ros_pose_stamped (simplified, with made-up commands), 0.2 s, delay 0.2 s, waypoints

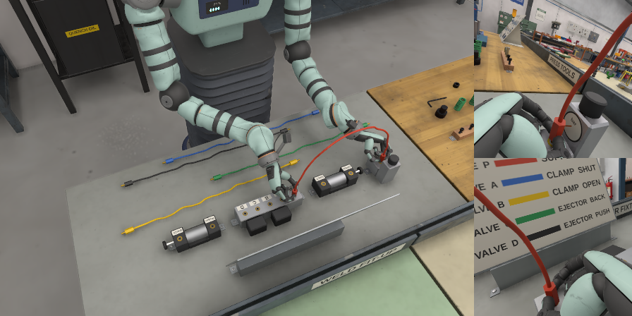R 580 9 48, 57 61 -55, 72 -69 -3, 2, tips 15 28 90, 16 48 92, 5 38 53. L 574 304 47, 88 -11 -47, -9 -99 5, 1, tips 17 -29 90, 15 -48 91, 5 -38 53. Base. Camera 1046 -336 969, -57 20 -80, 37 93 -2
right_pose: {position: {x: 0.5799, y: 0.0087, z: 0.0477}, orientation: {x: -0.813, y: -0.338, z: -0.430, w: 0.197}}
right_gripper: {position: 0.0023}
right_thumb: {thumb_x: 0.0145, thumb_y: 0.0281, thumb_z: 0.0903}
right_index: {index_x: 0.0156, index_y: 0.0481, index_z: 0.0918}
right_middle: {middle_x: 0.0053, middle_y: 0.0377, middle_z: 0.0526}
left_pose: {position: {x: 0.5742, y: 0.3042, z: 0.0470}, orientation: {x: 0.856, y: -0.026, z: 0.514, w: 0.046}}
left_gripper: {position: 0.0013}
left_thumb: {thumb_x: 0.0169, thumb_y: -0.0289, thumb_z: 0.0899}
left_index: {index_x: 0.0154, index_y: -0.0479, index_z: 0.0911}
left_middle: {middle_x: 0.0049, middle_y: -0.0376, middle_z: 0.0526}
base: {forward: 0.0000, left: 0.0000, turn_left: 0.000}

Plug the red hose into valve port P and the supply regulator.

right_pose: {position: {x: 0.5796, y: 0.0084, z: 0.0447}, orientation: {x: -0.817, y: -0.339, z: -0.424, w: 0.195}}
right_gripper: {position: 0.0009}
right_thumb: {thumb_x: 0.0135, thumb_y: 0.0415, thumb_z: 0.0841}
right_index: {index_x: 0.0194, index_y: 0.0306, index_z: 0.0779}
right_middle: {middle_x: 0.0053, middle_y: 0.0375, middle_z: 0.0526}
left_pose: {position: {x: 0.5713, y: 0.3034, z: 0.0414}, orientation: {x: 0.857, y: -0.023, z: 0.513, w: 0.048}}
left_gripper: {position: 0.0000}
left_thumb: {thumb_x: 0.0171, thumb_y: -0.0419, thumb_z: 0.0819}
left_index: {index_x: 0.0184, index_y: -0.0349, index_z: 0.0821}
left_middle: {middle_x: 0.0053, middle_y: -0.0374, middle_z: 0.0528}
base: {forward: 0.0000, left: 0.0001, turn_left: 0.000}
